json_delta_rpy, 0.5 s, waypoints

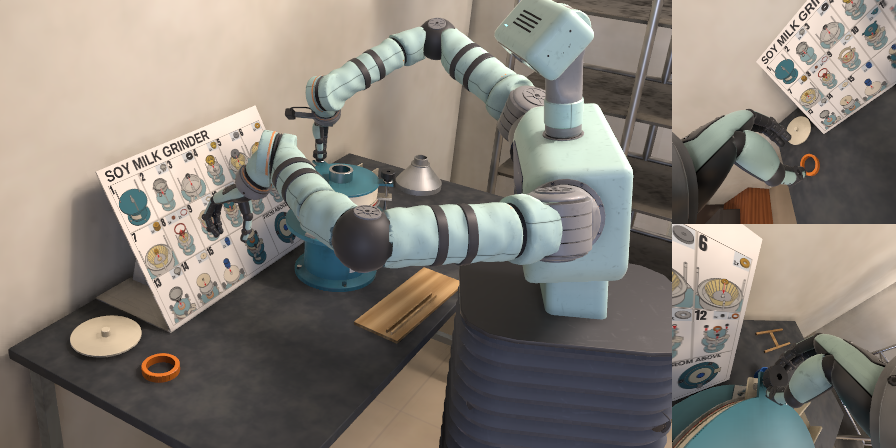R 523 -394 265, 0 0 -100, 6 -100 0, 24, tips 11 20 104, 20 57 105, 6 56 105. L 621 83 288, 0 1 -100, -96 27 0, 39, tips 13 -13 104, 20 -65 106, 5 -65 105. Base. Camera 307 1327 978, 9 -88 -46, -99 -12 5

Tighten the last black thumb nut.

{"right": {"position": {"x": 2.0, "y": 0.1, "z": 0.9}, "rotation": {"roll": 0.1, "pitch": 0.1, "yaw": 25.3}, "grip": 0.40, "thumb": {"thumb_x": 0.2, "thumb_y": -4.9, "thumb_z": 0.2}, "index": {"index_x": 0.2, "index_y": 5.0, "index_z": 0.2}, "middle": {"middle_x": -0.1, "middle_y": 5.1, "middle_z": 0.4}}, "left": {"position": {"x": 0.5, "y": 0.4, "z": -0.6}, "rotation": {"roll": -0.1, "pitch": 0.0, "yaw": 0.0}, "thumb": {"thumb_x": 0.2, "thumb_y": 0.0, "thumb_z": 0.0}, "index": {"index_x": 0.0, "index_y": -0.5, "index_z": 0.0}, "middle": {"middle_x": 0.0, "middle_y": -0.5, "middle_z": -0.1}}, "base": {"forward": -0.1, "left": 0.0, "turn_left": 0.0}}
